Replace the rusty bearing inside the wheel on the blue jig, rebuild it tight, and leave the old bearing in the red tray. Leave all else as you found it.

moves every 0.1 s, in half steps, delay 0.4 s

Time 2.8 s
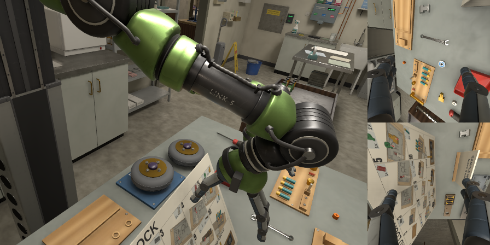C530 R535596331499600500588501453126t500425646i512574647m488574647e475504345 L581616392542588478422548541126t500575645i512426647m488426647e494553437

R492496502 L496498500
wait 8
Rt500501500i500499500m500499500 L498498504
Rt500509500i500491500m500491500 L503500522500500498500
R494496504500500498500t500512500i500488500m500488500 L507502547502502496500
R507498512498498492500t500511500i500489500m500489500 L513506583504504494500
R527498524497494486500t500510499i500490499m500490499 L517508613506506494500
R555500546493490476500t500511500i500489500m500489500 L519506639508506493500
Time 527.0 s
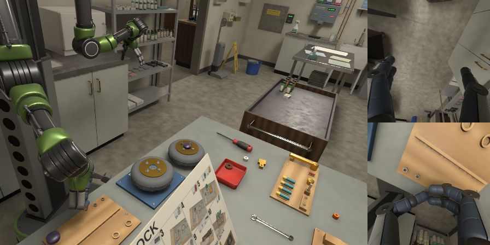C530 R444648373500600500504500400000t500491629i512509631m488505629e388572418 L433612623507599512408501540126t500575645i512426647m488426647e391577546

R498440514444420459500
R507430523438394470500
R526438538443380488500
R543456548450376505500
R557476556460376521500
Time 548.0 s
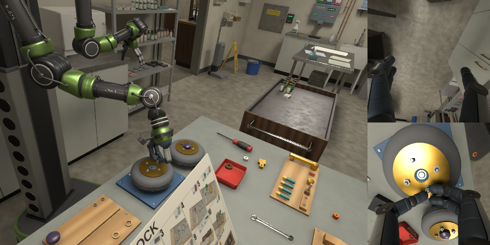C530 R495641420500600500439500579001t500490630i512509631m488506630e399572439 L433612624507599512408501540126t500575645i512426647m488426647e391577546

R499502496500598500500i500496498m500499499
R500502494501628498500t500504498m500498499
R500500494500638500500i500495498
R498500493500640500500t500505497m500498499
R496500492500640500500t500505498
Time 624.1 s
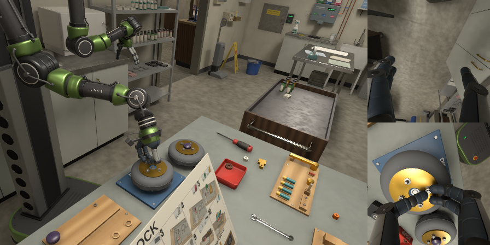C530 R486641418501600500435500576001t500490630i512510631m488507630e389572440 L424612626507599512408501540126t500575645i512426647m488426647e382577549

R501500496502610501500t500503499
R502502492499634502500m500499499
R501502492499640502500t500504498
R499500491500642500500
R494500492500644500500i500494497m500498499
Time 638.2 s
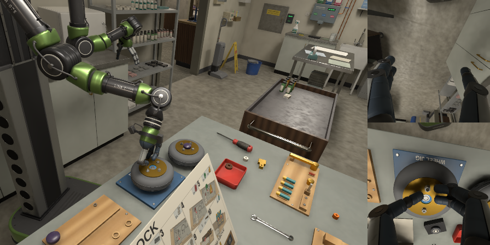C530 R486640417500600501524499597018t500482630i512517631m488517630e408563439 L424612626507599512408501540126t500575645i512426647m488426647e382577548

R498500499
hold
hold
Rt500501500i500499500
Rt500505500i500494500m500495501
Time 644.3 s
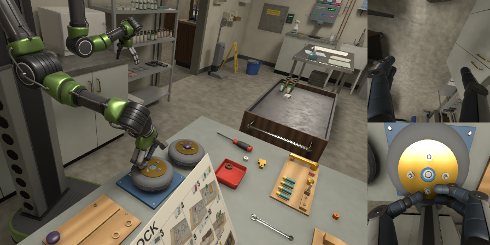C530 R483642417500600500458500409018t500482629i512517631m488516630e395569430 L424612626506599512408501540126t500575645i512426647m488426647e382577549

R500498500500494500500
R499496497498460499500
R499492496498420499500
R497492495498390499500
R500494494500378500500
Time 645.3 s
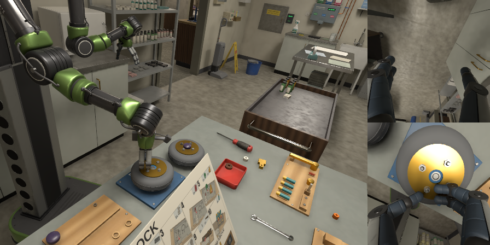C530 R483641416501600499521499402018t500482629i512517631m488516630e406563427 L424612626507599512408501540126t500575645i512426647m488426647e382577549

Rm500501501
hold
R498502499m500502501
hold
hold
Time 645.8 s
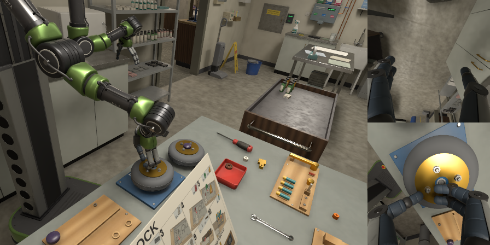C530 R483641416502600499562498422017t500482629i512517631m488516630e416556426 L424612626507599512408501540126t500575645i512426647m488426647e382577548

Ri500499500m500501501
Rt500504500i500495500m500496501
hold
Rt500504501i500495500m500496501
Rt500504500i500495500m500496500
Rt500505500i500495500m500495500
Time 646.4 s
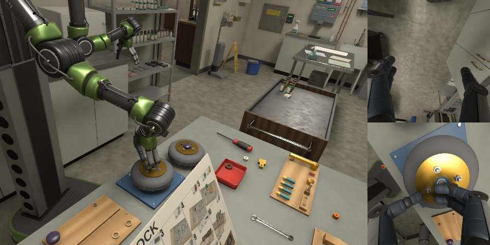C530 R483641416501600499563498422017t500482629i512517631m488516630e416556426 L424612626507599512408501540126t500575645i512426647m488426647e382577548

Rt500505500i500495500
R496504501502502501500t500505500i500495500m500495500
Rt500505500i500495500m500496500
R496504501502530501500t500501500i500499499m500501500
R496504501502572501500t500504497i500495496m500498498
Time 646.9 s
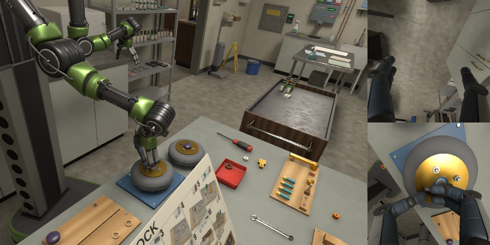C530 R484641416502600499563498422004t500489629i512509631m488510630e416556426 L424612626507599512408501540126t500575645i512426647m488426647e382577548

R495504503502610501500t500508494i500491494m500495497
R496502505502630501500t500511492i500489493m500493495
R496502505502636501500m500494497
R498502506502636501500t500511493
R498500506503610499500i500488493
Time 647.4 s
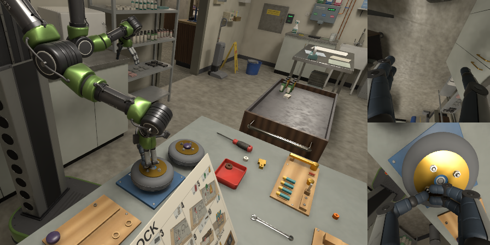C530 R483641416501600499544499410000t500491629i512509632m488506629e414557426 L424612626507599512408501540126t500575645i512426647m488426647e382577548

R499500504503568499500
hold
hold
hold
hold
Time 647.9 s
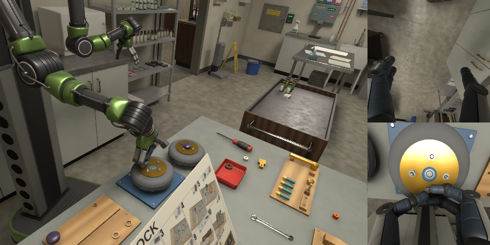C530 R483642417499600499457499410000t500492628i512510632m488501627e397568430 L424612626507599512408501540126t500575645i512426647m488426647e382577549

Rt500507495i500491495m500499499
R499500497t500502499i500497499m500499500
Rt500499500i500501500m500501500
Rt500497500i500503500m500503500
Rt500496500i500504500m500504500
Rt500495500i500505500m500506500
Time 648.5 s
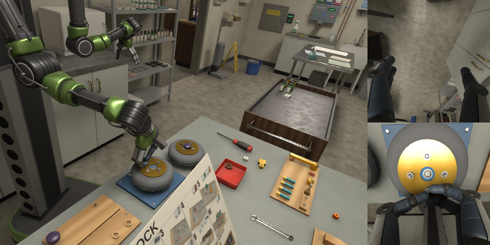C530 R483642418500600500451500413000t500492628i512510632m488501627e395569430 L424612626507599512408501540126t500575645i512426647m488426647e382577549

Rt500491501i500506500m500511502
Rt500494501i500504499m500511503
hold
Rm500505502
hold
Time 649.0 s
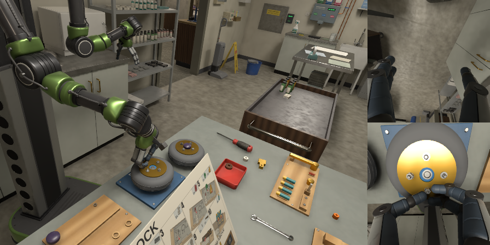C530 R483642417500600500450500413006t500487628i512514632m488506627e395569430 L424612626507599512408501540126t500575645i512426647m488426647e382577548

R498492499
R498488499
R498486499500492500500
R496490499500484500500
R498496499500478500500
R498502499500478500500
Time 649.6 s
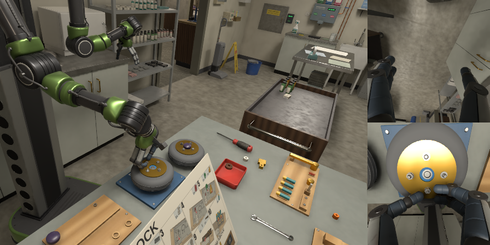C530 R483641417500600500450500413017t500482629i512517631m488516630e395569430 L424612626507599512408501540126t500575645i512426647m488426647e382577548

R498508499
R496512499
R496510499500498500500
hold
hold
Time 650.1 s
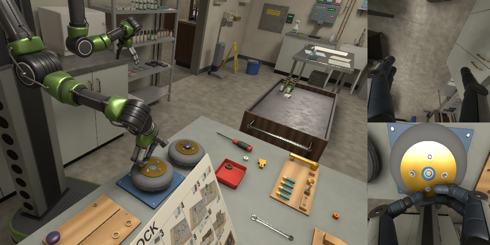C530 R483640417500600500460500408017t500482629i512517631m488516630e396568430 L424612626507599512408501540126t500575645i512426647m488426647e382577548

hold
Rt500505500i500495500m500495500
hold
Rt500505500i500495500
Rt500505500i500495500m500495500
Rt500505500i500495500m500495500
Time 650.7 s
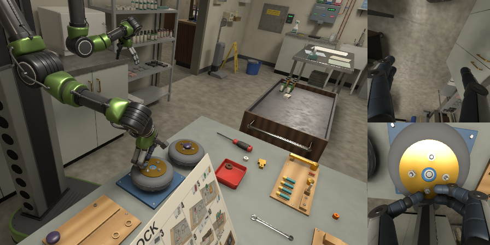C530 R483642417500600500463500407017t500482629i512517631m488516630e397568429 L424612626507599512408501540126t500575645i512426647m488426647e382577548

Rt500503500i500495500m500495500
Rt500499500i500495500m500495500
Rt500501499i500499499m500500499
Rt500505498i500497498m500499499
Rt500506497
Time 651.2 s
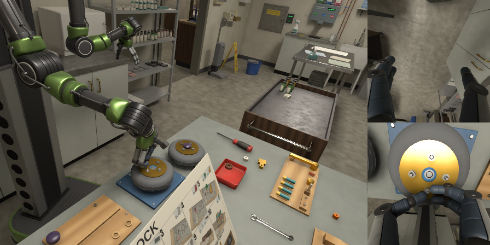C530 R483642417500600500463500407004t500489630i512510631m488510630e397568429 L424612626507599512408501540126t500575645i512426647m488426647e382577548

R497498501500508500500t500504498
R499500502500542500500i500496498
R499500504498580499500t500503498i500495497m500499499
R501500504499606497500t500504498m500498499
R501500504501606498500
R501498503501576496500
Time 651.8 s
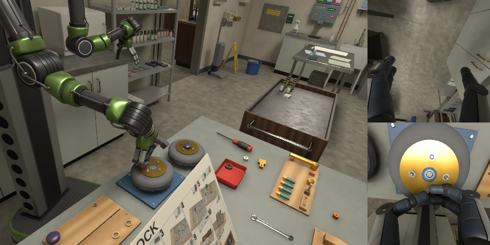C530 R483642417499600500462500408000t500491629i512509631m488506630e397568429 L424612626507599512408501540126t500575645i512426647m488426647e382577548

Rt500506497i500493496m500498499
hold
Rt500507496i500492495m500498499
Ri500491495
R499498497500500500500
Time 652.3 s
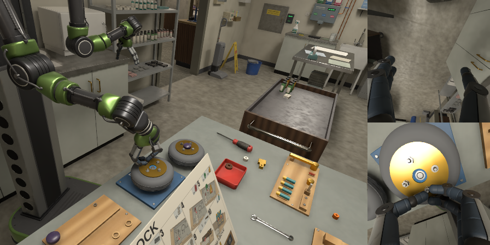C530 R483642418499600500415500448000t500491629i512509631m488505629e387572434 L424612626507599512408501540126t500575645i512426647m488426647e382577549

Rt500503498i500496498
Rt500499500i500500501m500501500
Rt500498500i500502500m500502500
Rt500497500i500503500m500504500
Rt500496500i500505500m500505500
Rt500492500i500507500m500510501
Rm500510502
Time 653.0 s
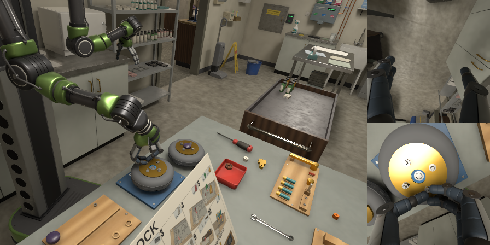C530 R483642418500600500412500453000t500491629i512510631m488503628e386573435 L424612626507599512408501540126t500575645i512426647m488426647e382577549

Ri500503499m500508502
hold
hold
R498498499m500501501
R498496499
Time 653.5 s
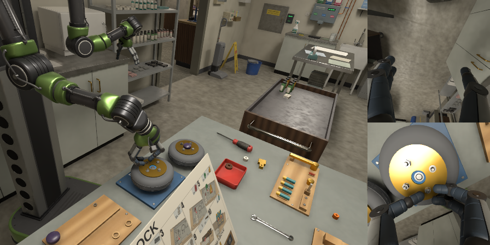C530 R484642418500600500412500453015t500483629i512517631m488513629e386573435 L424612626507599512408501540126t500575645i512426647m488426647e382577548

R498490499
R498486499m500501500
R498482499
R498480499
R498484499
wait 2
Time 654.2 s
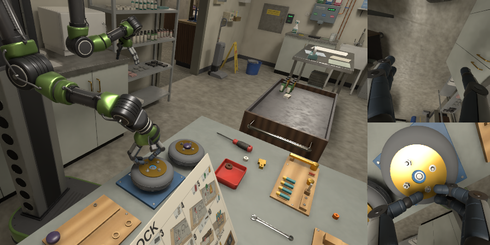C530 R484640418500600500412500453018t500482629i512517630m488516631e386573435 L424612626507599512408501540126t500575645i512426647m488426647e382577549

hold
R496480499500478500500
R492464493499454497500
R481456481497420497500
R468464469496396494500
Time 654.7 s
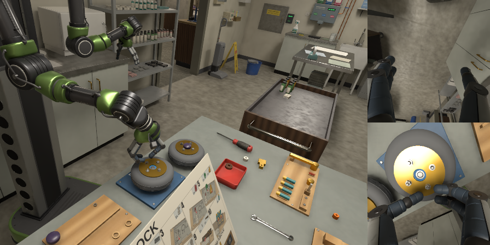C530 R484638418500600500412500453018t500482629i512517630m488517630e386573435 L424612626507599512408501540126t500575645i512426647m488426647e382577549

R459476457493380489500
R455486452488374486500
R451494451479372481500
R451496451470372476500
R448500452461374473500
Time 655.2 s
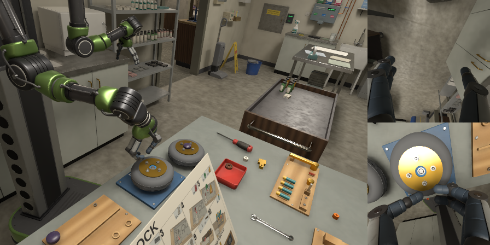C530 R481632416502600498436500423018t500482629i512517630m488517630e388572433 L424612626507599512408501540126t500575645i512426647m488426647e382577549

R448500454450376471500
R450500454442378477500
R450500452437380488500
R453500451439382506500
R455500452442384523500
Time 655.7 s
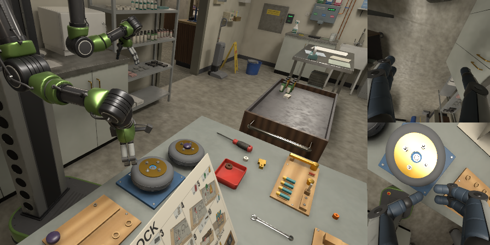C530 R472630405522597491523486404018t500482629i512517630m488517630e386572430 L424612625507599512408501540126t500575645i512426647m488426647e382577548

R457498450450384538500
R458498449459384548500
R460502447471380556500
R460510449483378560500
R464524455490376556500
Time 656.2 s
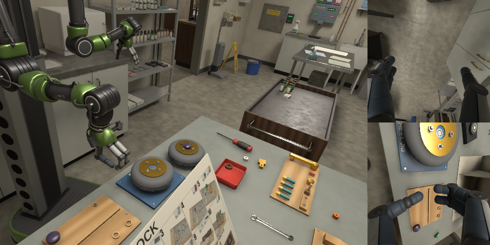C530 R462631394541589482584455469018t500482629i512517630m488517630e376575435 L424612626507599512408501540126t500575645i512426647m488426647e382577549

R471540461497374549500
R481552473498372537500
R488560484500370527500
R494564494501370517500
R496564499501374509500
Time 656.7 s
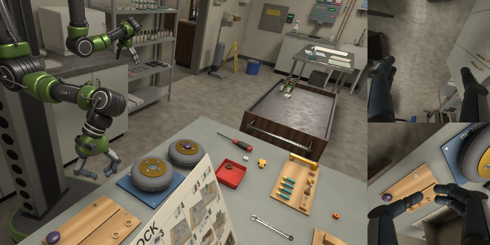C530 R453632384518598492583490556018t500482629i512517630m488517630e379575434 L424612626507599512408501540126t500575645i512426647m488426647e382577549

R497556501501392503500
R500546500500416500500
R502528501499450497500
R500514500499476497500
hold
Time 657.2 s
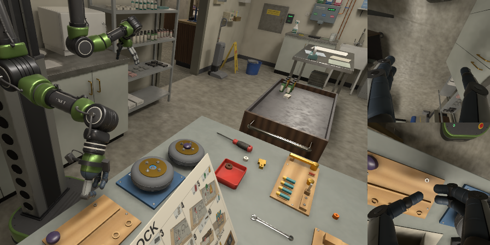C530 R450645381500600500504500600018t500482629i512517630m488517630e374576435 L424612626507599512408501540126t500575645i512426647m488426647e382577549

hold
hold
R498506499
R498516499
R498526499
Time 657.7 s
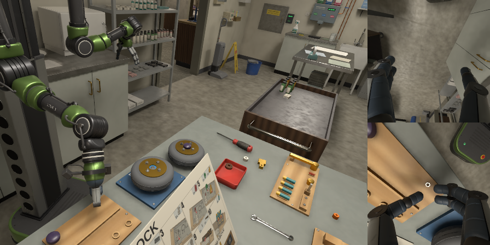C530 R450651381499600500466500594018t500482629i512517630m488517630e370576437 L424612626507599512408501540126t500575645i512426647m488426647e382577549

R498530499
R498526499
R496520499
R496514501
R497510501
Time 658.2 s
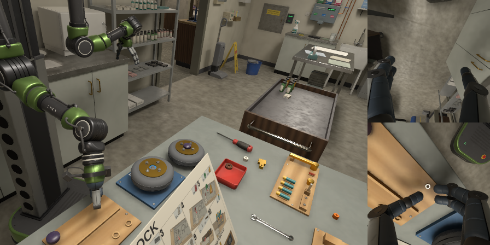C530 R450654380500600500466500594018t500482629i512517630m488517630e371576437 L424612626507599512408501540126t500575645i512426647m488426647e382577549

hold
hold
Rt500500501
R498500499
hold
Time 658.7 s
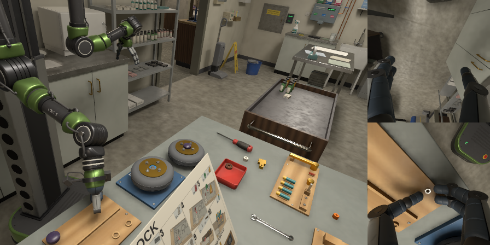C530 R450658380500600500466500594018t500482629i512517630m488517630e372576436 L424612626507599512408501540126t500575645i512426647m488426647e382577549

hold
Rt500505500i500495500m500495500
hold
Rm500495500
Rt500504500i500495500m500495500
Rt500504500i500495500m500495500
Rt500504500i500495500m500495500
Rt500504501i500495500m500495500
Rt500500501i500499500m500500499
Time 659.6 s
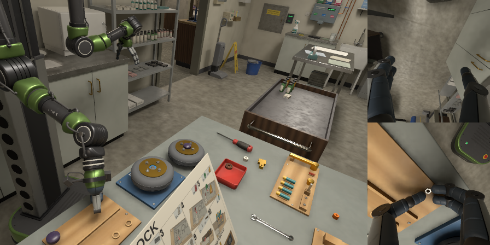C530 R450658380500600500466500594009t500487629i512513630m488513631e372576436 L424612626507599512408501540126t500575645i512426647m488426647e382577549

Rt500501499i500498498m500500499
Rt500502498i500497498m500500499
R498498499i500497498
R498494499t500503499i500496498m500498500
R498490499
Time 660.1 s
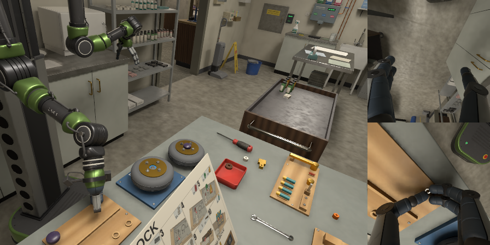C530 R450658380500600500466500594000t500491630i512509632m488507630e372576436 L424612626507599512408501540126t500575645i512426647m488426647e382577549

R497484501t500502499
R498476499
R500468500
R498462499
R498454499
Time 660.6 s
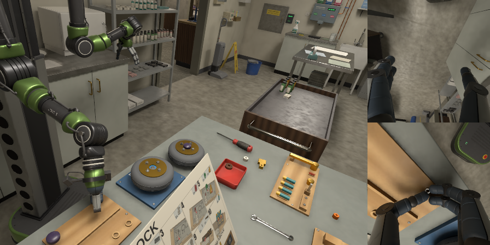C530 R450658380500600500466500594000t500491629i512509631m488506630e372576436 L424612626507599512408501540126t500575645i512426647m488426647e382577549

R498460499
R498474499
R497488501
hold
hold
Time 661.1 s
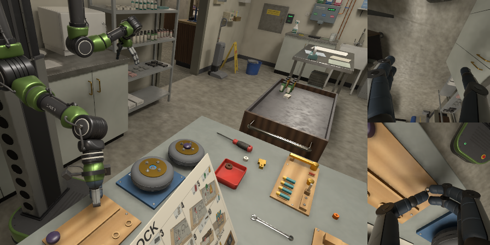C530 R450651380500600500466500594000t500491629i512509631m488506630e370577437 L424612626507599512408501540126t500575645i512426647m488426647e382577549

hold
R498482499500492500500
R501460503500484500500
R513434513500472500500
R531422529500464500500
R563436554500458500500
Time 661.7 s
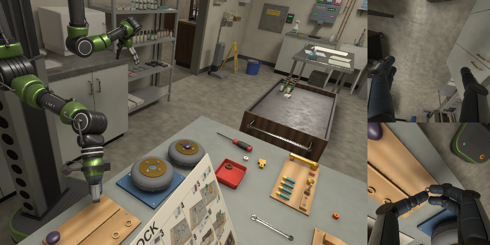C530 R450648380500600500466500594000t500491629i512509631m488506630e369577437 L424612626507599512408501540126t500575645i512426647m488426647e382577549

R591462578501456498500
R607486591503456499500
R612496597502456501500
R601498589500456500500
R588500579501456498500
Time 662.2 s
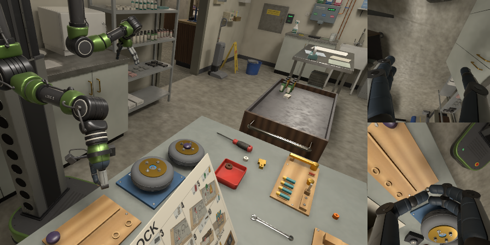C530 R455636384500600500448500585000t500491629i512509631m488506630e369577438 L424612626507599512408501540126t500575645i512426647m488426647e382577549

R567500559501456498500
R549498543501458498500
R533498529501464498500
R521498519501472498500
R510500509
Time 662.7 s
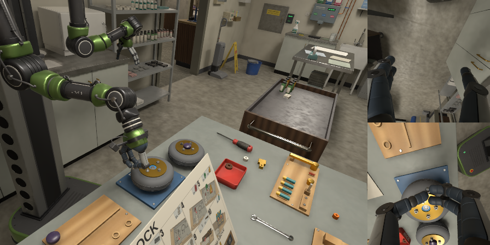C530 R478634404499600500423500564000t500491629i512509631m488506630e381575437 L424612626506599512408501540126t500575645i512426647m488426647e382577549

R505498504501492498500
R500498500
hold
hold
hold
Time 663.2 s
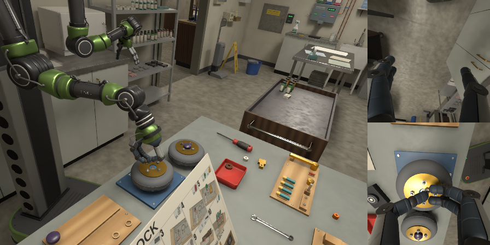C530 R485634410500600500410500543000t500491629i512509631m488506630e385573437 L424612626507599512408501540126t500575645i512426647m488426647e382577548

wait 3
R496500499
hold
hold
R502506494
R503514490502500501500
R506520489
R505520491
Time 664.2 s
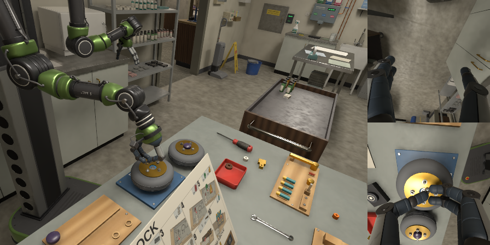C530 R486634410500600500409501542000t500491629i512509631m488506630e385573437 L424612626507599512408501540126t500575645i512426647m488426647e382577549

R502516494500500500500t500502499i500495497
R499512497
R498508499
hold
R498504499
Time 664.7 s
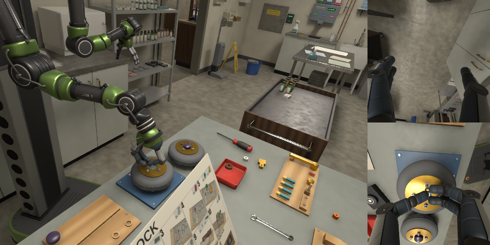C530 R487637409500600501409500542000t500491629i512509631m488506630e387573436 L424612626507599512408501540126t500575645i512426647m488426647e382577549

hold
R498502499
R497500501
hold
R496500499
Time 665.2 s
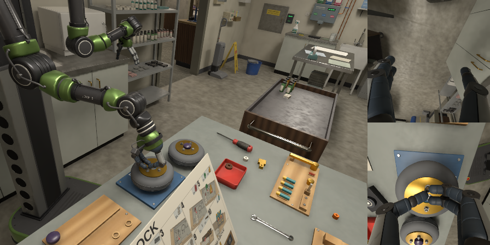C530 R487639409500600500409500542000t500491629i512509631m488506630e387572436 L424612626507599512408501540126t500575645i512426647m488426647e382577548

R496502499
R498504499
hold
hold
hold
R499502497500540500500t500504498m500499499
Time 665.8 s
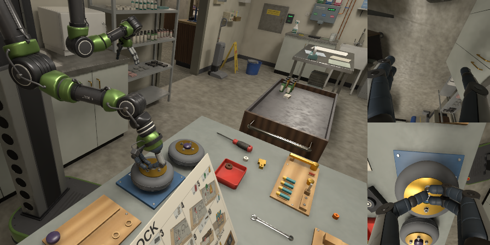C530 R487640409500600500409500542000t500491629i512509630m488506630e387573436 L424612626507599512408501540126t500575645i512426647m488426647e382577549

R501502496500578500500t500505497i500495498m500498499
R502502494500614500500t500506497i500494498
R504502495500632500500m500498499
R502502492500642500500i500494497
R502502492497644501500
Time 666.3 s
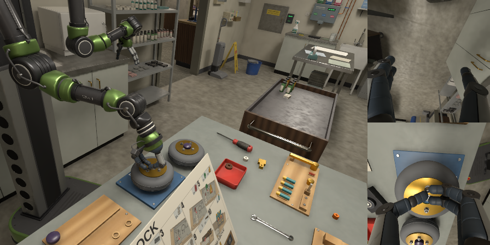C530 R487640409500600501411500546000t500491629i512508630m488505630e388572436 L424612626507599512408501540126t500575645i512426647m488426647e382577549

R499502489498646499500
R497502491499646497500
R495502490499646496500
R492502491502646494500
R490502493504646495500
